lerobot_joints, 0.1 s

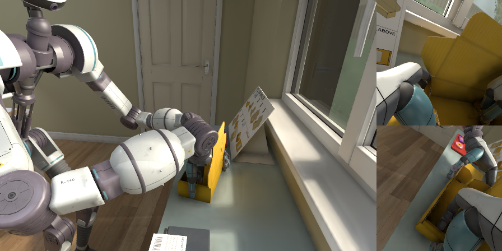R joints 79 28 -57 90 72 -85 -43, 713 -53 825, 2 -27 -96, -5 96 -27, 15, tips 24 32 150, 24 78 150, 9 55 79. L joints 39 32 -18 103 64 -46 35, 728 117 836, 3 -82 -57, -100 -3 -2, 117, tips 21 8 151, 29 -132 150, 5 -127 153. Torso joints 450. Base. Camera 858 -682 1346, -24 89 -39, 96 27 1
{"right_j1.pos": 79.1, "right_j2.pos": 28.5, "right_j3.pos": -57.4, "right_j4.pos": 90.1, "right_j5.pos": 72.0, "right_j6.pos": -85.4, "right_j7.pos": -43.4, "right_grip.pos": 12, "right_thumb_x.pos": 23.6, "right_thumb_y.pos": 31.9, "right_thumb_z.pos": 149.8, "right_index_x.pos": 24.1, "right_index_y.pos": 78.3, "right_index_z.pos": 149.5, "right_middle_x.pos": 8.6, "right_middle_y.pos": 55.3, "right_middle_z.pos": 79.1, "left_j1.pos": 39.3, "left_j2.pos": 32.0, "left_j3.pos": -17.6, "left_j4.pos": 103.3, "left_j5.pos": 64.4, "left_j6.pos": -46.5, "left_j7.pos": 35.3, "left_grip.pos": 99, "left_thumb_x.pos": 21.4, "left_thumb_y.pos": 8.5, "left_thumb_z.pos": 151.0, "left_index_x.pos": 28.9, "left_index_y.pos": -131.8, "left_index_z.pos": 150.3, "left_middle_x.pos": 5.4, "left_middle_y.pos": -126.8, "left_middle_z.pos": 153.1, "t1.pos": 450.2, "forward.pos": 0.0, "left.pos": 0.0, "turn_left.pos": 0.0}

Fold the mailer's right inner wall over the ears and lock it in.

{"right_j1.pos": 77.1, "right_j2.pos": 30.6, "right_j3.pos": -54.8, "right_j4.pos": 91.9, "right_j5.pos": 73.3, "right_j6.pos": -83.0, "right_j7.pos": -40.8, "right_grip.pos": 12, "right_thumb_x.pos": 23.9, "right_thumb_y.pos": 31.2, "right_thumb_z.pos": 149.7, "right_index_x.pos": 24.1, "right_index_y.pos": 78.3, "right_index_z.pos": 150.3, "right_middle_x.pos": 8.6, "right_middle_y.pos": 55.3, "right_middle_z.pos": 79.7, "left_j1.pos": 39.8, "left_j2.pos": 32.1, "left_j3.pos": -18.0, "left_j4.pos": 103.3, "left_j5.pos": 64.4, "left_j6.pos": -47.3, "left_j7.pos": 35.5, "left_grip.pos": 86, "left_thumb_x.pos": 22.6, "left_thumb_y.pos": -4.9, "left_thumb_z.pos": 153.2, "left_index_x.pos": 28.5, "left_index_y.pos": -117.6, "left_index_z.pos": 154.3, "left_middle_x.pos": 5.0, "left_middle_y.pos": -124.2, "left_middle_z.pos": 153.5, "t1.pos": 449.9, "forward.pos": 0.0, "left.pos": 0.0, "turn_left.pos": 0.0}
